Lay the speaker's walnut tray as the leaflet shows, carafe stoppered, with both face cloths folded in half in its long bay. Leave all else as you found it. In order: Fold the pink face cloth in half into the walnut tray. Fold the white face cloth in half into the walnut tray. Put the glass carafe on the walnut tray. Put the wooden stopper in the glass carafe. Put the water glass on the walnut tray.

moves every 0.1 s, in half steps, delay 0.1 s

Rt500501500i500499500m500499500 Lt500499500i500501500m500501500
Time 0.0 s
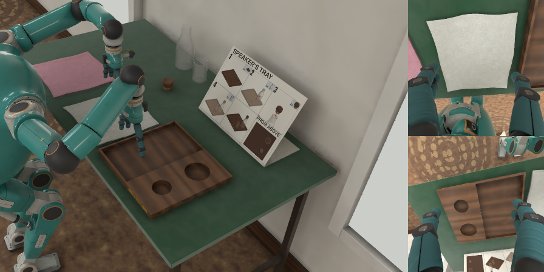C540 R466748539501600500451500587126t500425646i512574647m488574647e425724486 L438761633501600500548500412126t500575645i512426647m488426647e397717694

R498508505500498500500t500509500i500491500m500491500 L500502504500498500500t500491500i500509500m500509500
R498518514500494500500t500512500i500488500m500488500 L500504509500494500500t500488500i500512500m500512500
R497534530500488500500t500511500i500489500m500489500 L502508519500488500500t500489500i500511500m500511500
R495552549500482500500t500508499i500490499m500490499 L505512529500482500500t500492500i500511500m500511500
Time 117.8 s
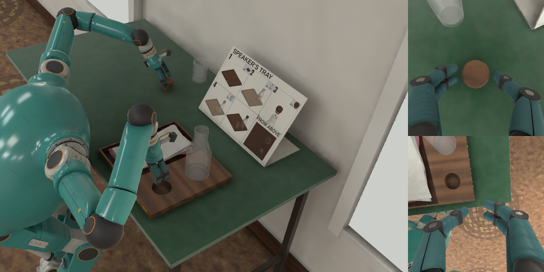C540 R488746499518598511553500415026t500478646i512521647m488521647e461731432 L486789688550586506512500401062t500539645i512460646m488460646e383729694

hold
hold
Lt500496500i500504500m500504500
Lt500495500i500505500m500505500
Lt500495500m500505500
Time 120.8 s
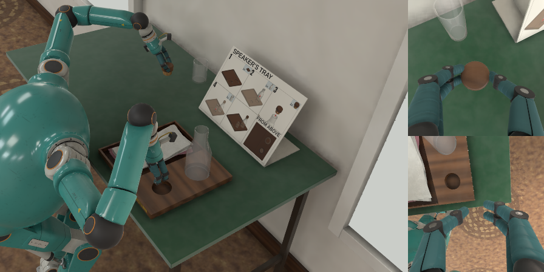C540 R488746499518598511553500415026t500478646i512521647m488521647e461731432 L485770688550586506512500401042t500529645i512472646m488470647e382726693

hold
L500498500
hold
B500499499
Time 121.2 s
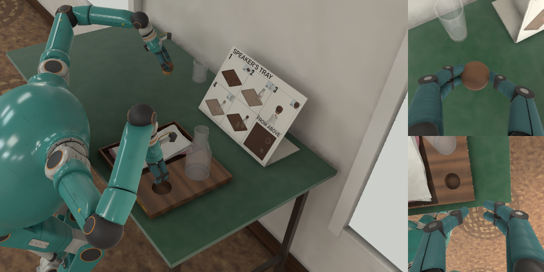C540 R488746499518598511553500415026t500478646i512521647m488521647e461731432 L485769688550586506512500401042t500529645i512472646m488470647e382726693

B498495492
B494489478
B490481463
L500498496 B487475452
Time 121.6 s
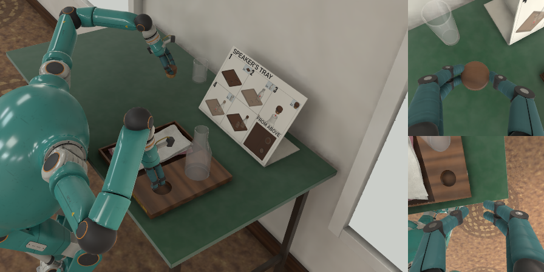C540 R485746491518598510549500413026t500478646i512521647m488521647e458731428 L491769680550586504508500400042t500529645i512472646m488470647e386726690

B485471447
B485471447
B486474452
B489480461
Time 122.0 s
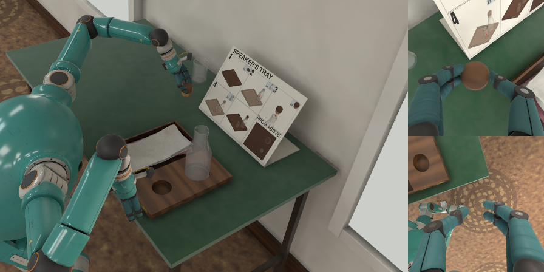C540 R473746461520598508535500406026t500478646i512521647m488521647e436731404 L508769646550586496492500400042t500529645i512472646m488470647e407726675

B493487474
B497495489
hold
hold
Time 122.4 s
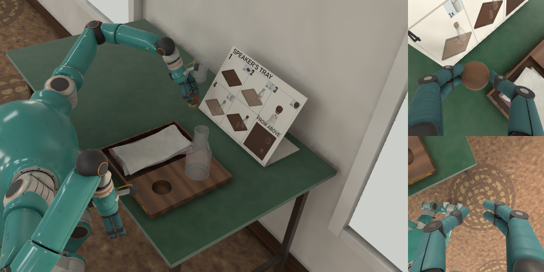C540 R466746450520598507529501404026t500478646i512521647m488521647e422731393 L514769632550586493485501401042t500529645i512472646m488470647e416726665

L500492487500502500500 B500499499
L498482468500506500500
L499470447500512500500
L498462435500514500500
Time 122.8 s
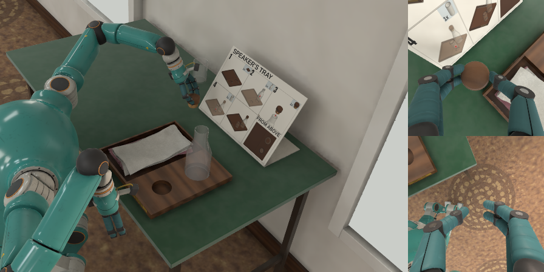C540 R466746450520598506529500404026t500478646i512521647m488521647e423731393 L514766628550586491482500402042t500529645i512472646m488470647e418726665

L499456423500516500500
L497452415500518500500
L496450413500518500500
L497452415498518501500e548482475
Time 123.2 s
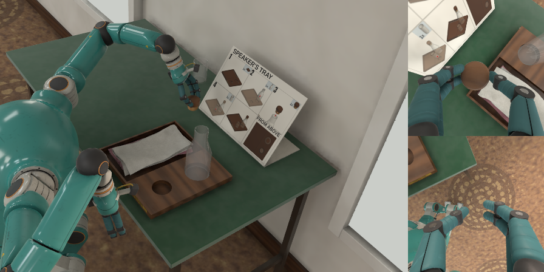C540 R466746450520598506529500404026t500478646i512521647m488521647e423731393 L513756610548586485470501405042t500529645i512472646m488470647e425725662

L500452416498518501500e550478470
L500452416500518500500
L497452415500518500500
L497450415498518501500
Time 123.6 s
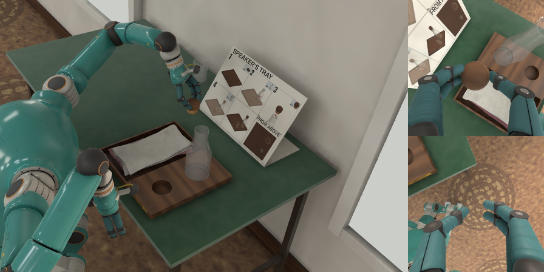C540 R466746450520598506529500404026t500478646i512521647m488521647e423731393 L512746591545586479457500410042t500529645i512472646m488470647e436721656

L498452417500518500500
L498454417500518500500
L498458421500516500500e541472452
L497468428500514500500e534474455
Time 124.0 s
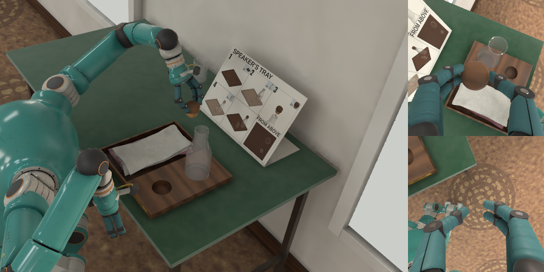C540 R466746450520598506529500404026t500478646i512521647m488521647e423731393 L511735573542587472445500417042t500529645i512472646m488470647e447716646

L498478445500512500500e526484466
L500488462500508500500e516490477
L500494482497504499500e506496490
hold
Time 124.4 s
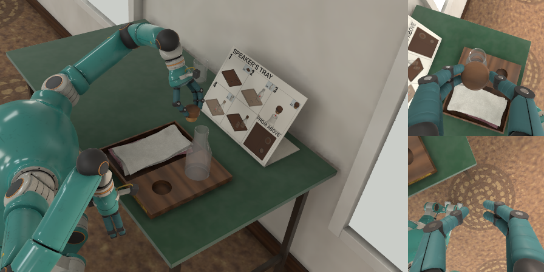C540 R466746450520598506529500404026t500478646i512521647m488521647e423731393 L511731562539587470439500421042t500529645i512472646m488470647e453712638

L498500501500500500500
hold
L500500500
hold
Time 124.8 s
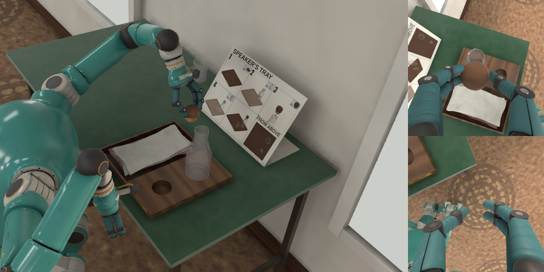C540 R466746450520598506529500404026t500478646i512521647m488521647e423731393 L511731562539587469439500421042t500529645i512472646m488470647e453712638

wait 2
L510502493
L521502483
L528504476
L534504473
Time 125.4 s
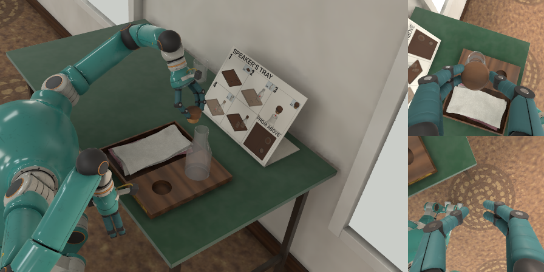C540 R466746450520598506529500404026t500478646i512521647m488521647e423731393 L513731560539587469439500421042t500529645i512472646m488470647e455712636

L529506477
L523510483
L515508489
L508506494
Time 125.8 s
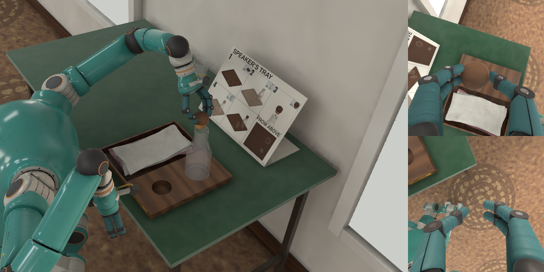C540 R466746450520598506529500404026t500478646i512521647m488521647e423731393 L519733555539587469439500421042t500529645i512472646m488470647e460712630

hold
hold
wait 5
L500502500
L500506500
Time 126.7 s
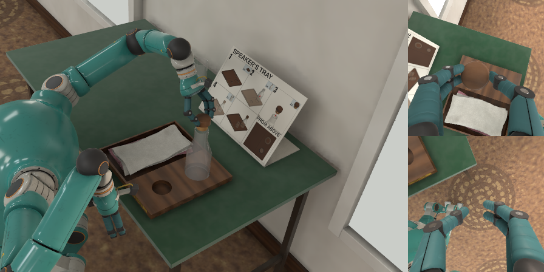C540 R466746450520598506529500404026t500478646i512521647m488521647e423731393 L520733554539587469439500421042t500529645i512472646m488470647e460712629

L500508500
L500510500
L500510500
L500510500
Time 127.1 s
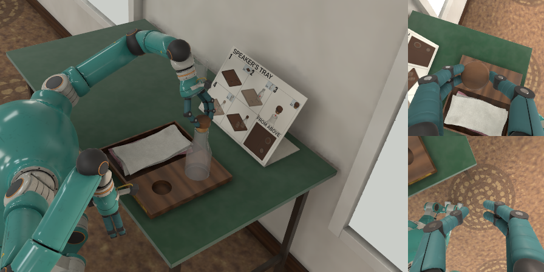C540 R466746450520598506529500404026t500478646i512521647m488521647e423731393 L520735554539587469439500421042t500529645i512472646m488470647e460713630

L500510500
L500510500
L499510498
L499510498
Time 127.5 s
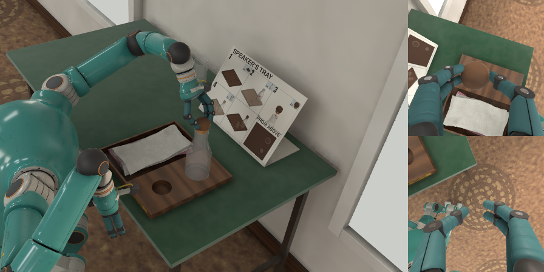C540 R466746450520598506529500404026t500478646i512521647m488521647e423731393 L521737554539587469439500421042t500529645i512472646m488470647e460714630

L500510500
L500510500
L500510500
L500510500
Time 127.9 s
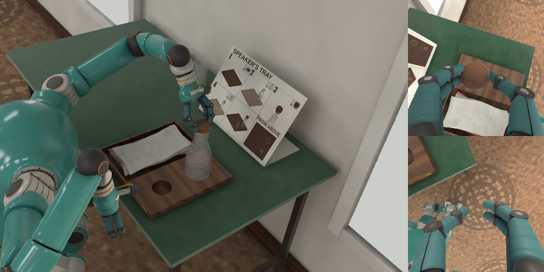C540 R466746450520598506529500404026t500478646i512521647m488521647e423731393 L520740554539587469439500421042t500529645i512472646m488470647e460715631

L498510501
L498512501
L501514502
L501500502
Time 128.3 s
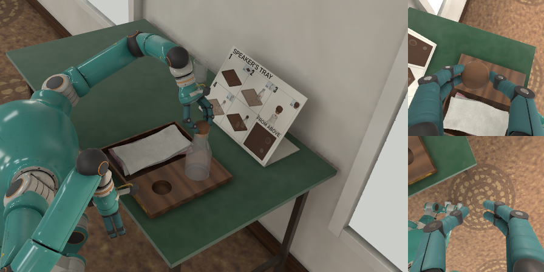C540 R466746450520598506529500404026t500478646i512521647m488521647e423731393 L520741554540586469439500421042t500529645i512472646m488470647e460716632

hold
hold
hold
hold
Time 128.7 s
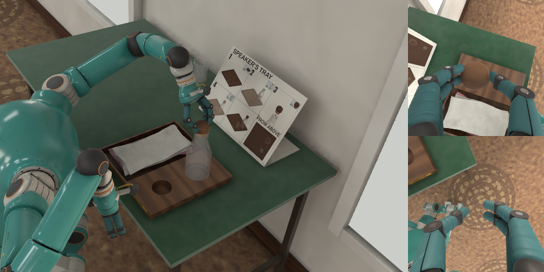C540 R466746450520598506529500404026t500478646i512521647m488521647e423731393 L520741554539587469439500421042t500529645i512472646m488470647e460716631

hold
Lt500487497i500511497m500512497
Lt500499500i500501500m500501500
Lt500501500i500498500m500498500
Lt500502500i500497500m500497500
Lt500503500i500496500m500496500
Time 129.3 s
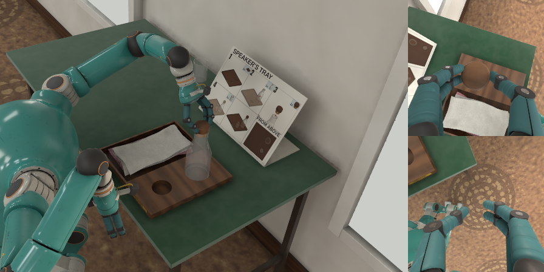C540 R466746450520598506529500404026t500478646i512521647m488521647e423731393 L520741554539587469439500421045t500531645i512471647m488469647e460716631

L500500500t500508500i500492500m500492500
Lt500510500i500490500m500492500
hold
Lt500504500
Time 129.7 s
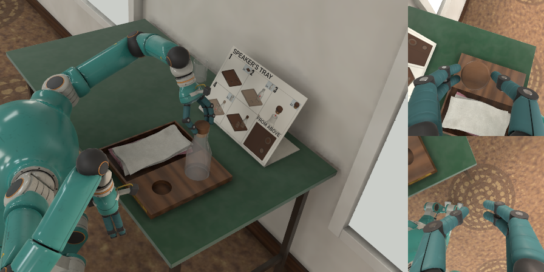C540 R466746450520598506529500404026t500478646i512521647m488521647e423731393 L520741554539587469439500421059t500538645i512463647m488462647e460716631

hold
hold
hold
L495486504
L491468509t500504500i500496500m500496500
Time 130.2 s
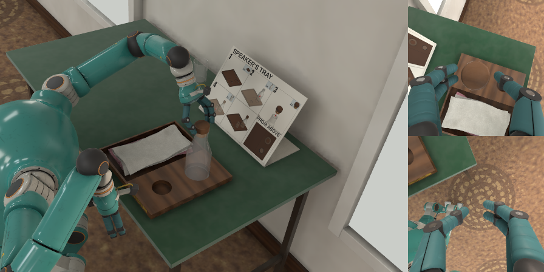C540 R466746450520598506529500404026t500478646i512521647m488521647e423731393 L520740554539587469439500421066t500542645i512459647m488459647e460716631

L483450521502498499500t500513500i500488500m500487500
L480442536502492499500t500514500i500486500m500486500
L482452560500484500500t500511500i500489500m500489500
L484474578500478500500
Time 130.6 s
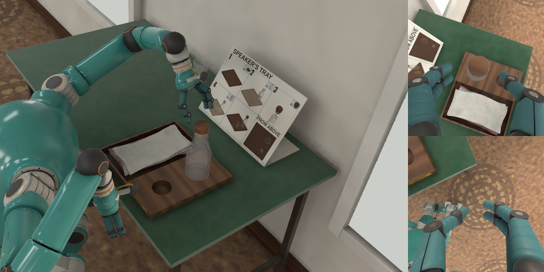C540 R466746450520598506529500404026t500478646i512521647m488521647e423731393 L517730561541586471442501418090t500554646i512448647m488447647e457712633

L491500593500474500500
L495518602500468500500e449510555
L499526605502466499500e447510552
L498524603502466499500
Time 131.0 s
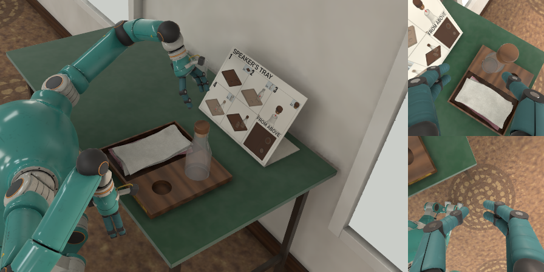C540 R466746450520598506529500404026t500478646i512521647m488521647e423731393 L515730582547586481461500408096t500557646i512444647m488444647e448713644

L498526603500466500500
L498528603502466499500
L499528605502466499500
L498526603502466499500
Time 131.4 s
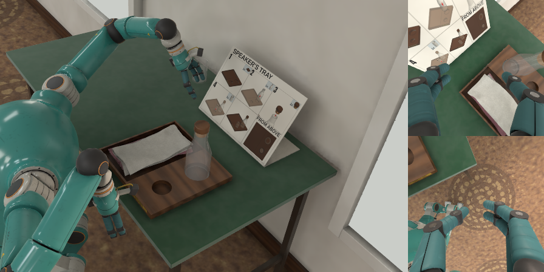C540 R466746450520598506529500404026t500478646i512521647m488521647e423731393 L515736605551586494487501401096t500557646i512444647m488444647e437716654

L498526603501466497500
L499526605501466497500
L499526605500466500500e460508519
L500526602500466500500e465504514
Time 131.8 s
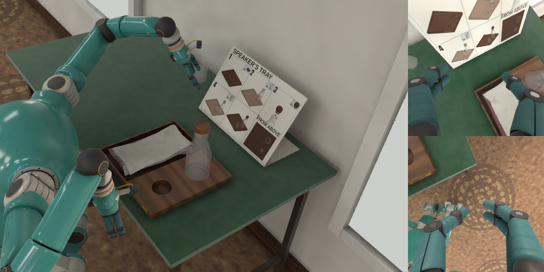C540 R466746450520598506529500404026t500478646i512521647m488521647e423731393 L515742629552585508513501401096t500557646i512444647m488444647e427720660

L500526602502466499500
L499526605502466499500
L501526604501466497500
L500526602501466497500
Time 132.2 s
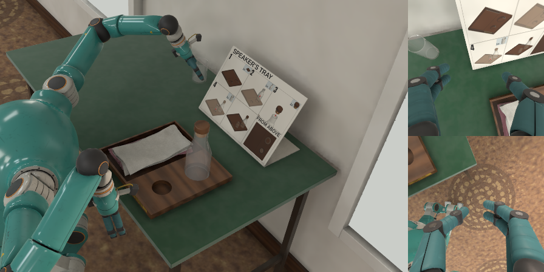C540 R466746450520598506529500404026t500478646i512521647m488521647e422731393 L515748652548585521538501407096t500557646i512444647m488444647e421722663

L498526603502466499500
L498526603502466499500
L501526599502468499500
L500524593502470499500
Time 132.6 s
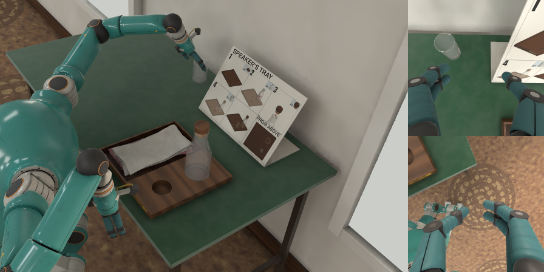C540 R466746450520598506529500404026t500478646i512521647m488521647e422731393 L514753675542585533560501420096t500557646i512444647m488444647e419724664

L499520582502474499500
L500516571501476497500
L500514555501480497500
L499512545502486499500e507498497
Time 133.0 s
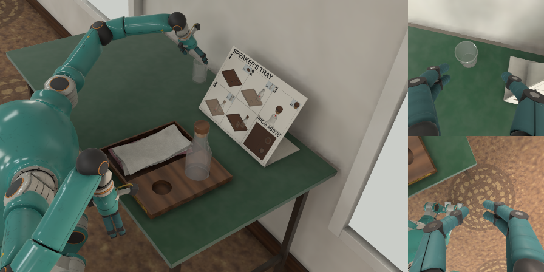C540 R466746450520598506529500404026t500478646i512521647m488521647e422731393 L514758693536584540575500434096t500557646i512444647m488444647e421726664

L499506531502490499500
L500502518502494499500
hold
L501500502
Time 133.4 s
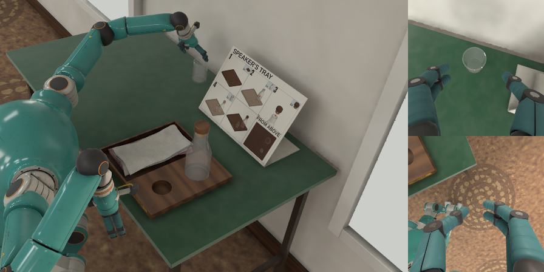C540 R466746450520598506529500404026t500478646i512521647m488521647e423731393 L514759699533584543579500439096t500557646i512444647m488444647e423726663

hold
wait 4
L501502497
hold
hold
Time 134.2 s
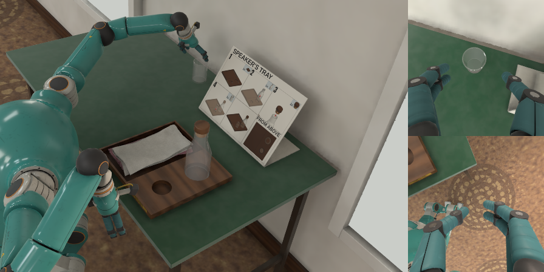C540 R466746450520598506529500404026t500478646i512521647m488521647e423731393 L514759698533584543579500438096t500557646i512444647m488444647e423726663

hold
L503512507
L508526516
L513542523498498501500
L516550528t500494500i500504500m500503500
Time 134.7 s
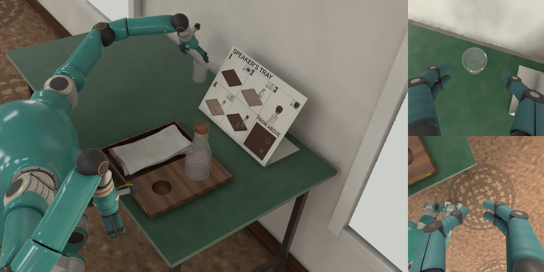C540 R466746450520598506529500404026t500478646i512521647m488521647e423731393 L515762700533584543579500439096t500557646i512444647m488444647e424727663

L516552528t500493500i500505500m500504500
L516550525
L515542522t500498500i500504500m500504500
L512534516m500504500
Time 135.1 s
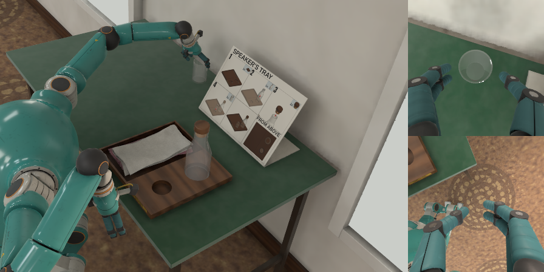C540 R466746450520598506529500404026t500478646i512521647m488521647e423731393 L519773706532584543580500439086t500551646i512448647m488447647e428730662

L508524512t500504500i500501500m500499500
L506516508t500497500i500505500m500504500
Lt500499500i500501500m500501500
Lt500495500i500503500m500504500
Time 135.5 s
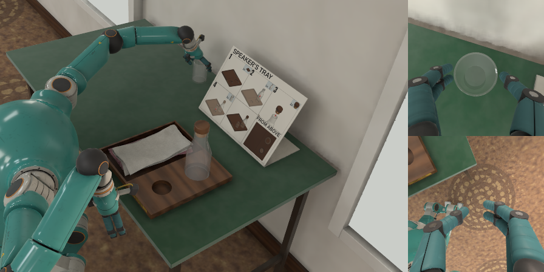C540 R466746450520598506529500404026t500478646i512521647m488521647e423731393 L521779709532584543579500439085t500552646i512451647m488450647e431733661

Lt500498500i500503500
Lt500496500i500505500m500504500
Li500505500m500504500
Lt500497500i500505500m500504500
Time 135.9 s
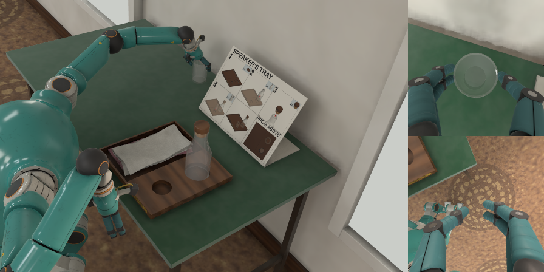C540 R466746450520598506529500404026t500478646i512521647m488521647e423731393 L521779709533584543579500439076t500547646i512456647m488454647e431733661

Lt500498500i500505500m500505500
Lt500497500i500505500m500505500
Lt500496500i500505500m500505500
Lt500495500i500500499m500505500
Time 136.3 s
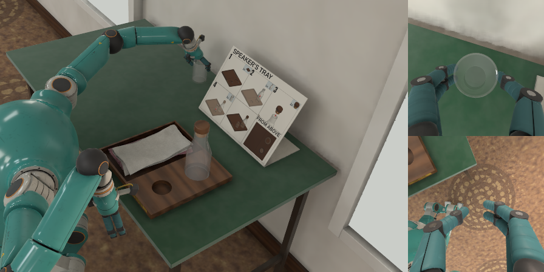C540 R466746450520598506529500404026t500478646i512521647m488521647e423731393 L521779709533584543579500439068t500544646i512460647m488459647e431733661

Lt500495500i500499500m500505500
Lt500495500m500500499
Lt500494499i500506500m500505499
Lt500485497i500514498m500514498
Lt500475494i500522496m500523496
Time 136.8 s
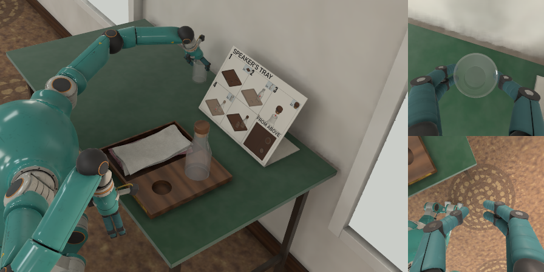C540 R466746450520598506529500404026t500478646i512521647m488521647e423731393 L521779709533584543579500439062t500540645i512461647m488461646e431733661

Lt500474494i500521496m500523496
Lt500473493i500522496m500524495
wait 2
L501484497
L501466497
L497440495
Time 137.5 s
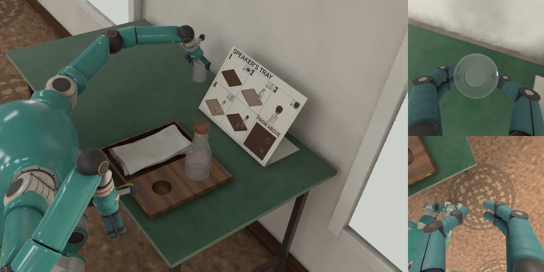C540 R466746450520598506529500404026t500478646i512521647m488521647e423731393 L521777709533584543579500439059t500539645i512463646m488462647e431732661

L493424486500504500500
L490424465500510500500
L489438443500514500500
L485462421500520500500
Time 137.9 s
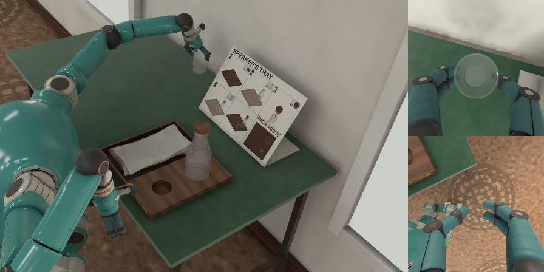C540 R466746450520598506529500404026t500478646i512521647m488521647e423731393 L520762703535584541576500435059t500539645i512463646m488462647e429728661

L481482405499526498500
L478494398498528501500
L479498395498528501500
L479500395498530501500
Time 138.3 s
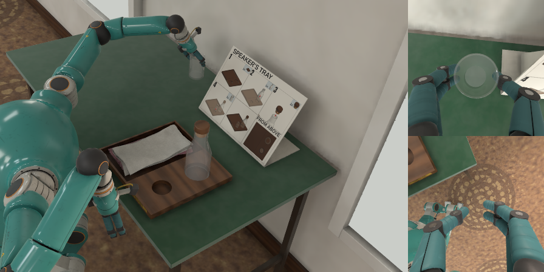C540 R466746450520598506529500404026t500478646i512521647m488521647e423731393 L515758682542584534562500422059t500539645i512463646m488462647e419726664

L479500395498530501500
L479500395498528501500
L478500393497528499500
L477500396497528499500
